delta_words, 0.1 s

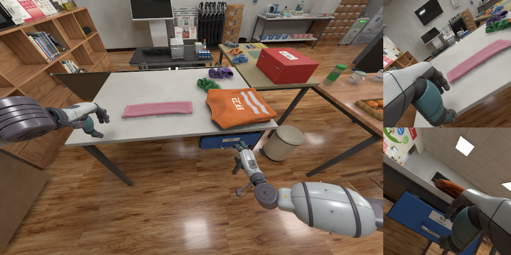R 252 635 365, -7 70 71, -6 -71 70, 46, tips 21 24 153, 30 91 154, 6 91 154. L -384 409 361, -2 99 17, 9 17 -98, 53, tips 22 -21 153, 30 -94 155, 6 -94 154. Base. Head -6 49. Camera 1352, 0 75 66, 100 0 0

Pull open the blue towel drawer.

R down 6 away 4 tipaway 2 close 14t500509500i500491500m500495500 L right 0 close 1t500500500i500499500 B500500500 E500500
